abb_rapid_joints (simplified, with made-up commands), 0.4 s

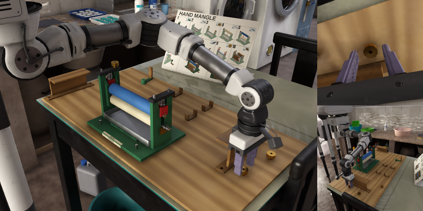R joints 3 92 107 88 87 73 2, 631 -400 41, 1 0 -100, -100 4 -1, 44. Torso joints 661. Base. Camera 5 -724 609, 59 64 -49, 73 -68 0
MoveAbsJ [3.2,92.4,106.7,88.1,87.4,73.2,1.9], v10, fine, tool0;
g_MoveTo 44.2;
Set_torso [660.7];
Set_base [0.0,0.0,0.0];

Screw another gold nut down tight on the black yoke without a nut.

MoveAbsJ [3.4,91.5,107.6,87.7,88.2,72.3,0.4], v40, fine, tool0;
